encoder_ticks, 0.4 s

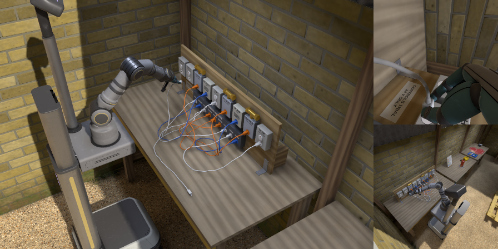R joints 15 36 38 103 -61 -8 -32, 590 214 192, 74 -6 -67, 7 100 -1, 4, tips 12 26 104, 13 48 106, 6 37 53. Torso joints 586. Base. Camera -239 -1375 1318, 38 68 -63, 87 -49 -1
2217,2458,2483,3222,1356,1959,1684,4,12,26,104,13,48,106,6,37,53,586,0,0,2048

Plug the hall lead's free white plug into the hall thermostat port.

2343,2769,2781,3037,1189,2180,1540,0,13,39,101,15,36,101,6,37,53,586,0,0,2048
